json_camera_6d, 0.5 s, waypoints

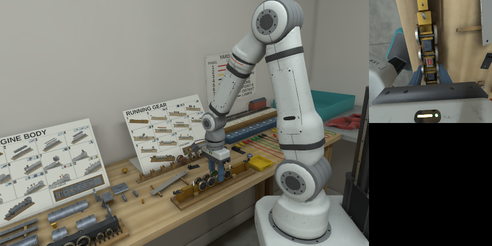R 123 202 910, 9 94 33, -53 -23 81, 39. Base. Camera 1403, -9 -94 -33
{"arm": {"position": [0.123, 0.202, 0.910], "rotation": [-0.841, 0.245, -0.482, -0.533, -0.232, 0.813], "gripper": 0.039}, "base": [0.000, 0.000, 0.000]}

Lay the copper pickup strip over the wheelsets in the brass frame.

{"arm": {"position": [0.122, 0.189, 0.906], "rotation": [-0.841, 0.244, -0.482, -0.533, -0.232, 0.813], "gripper": 0.045}, "base": [0.000, 0.000, 0.000]}
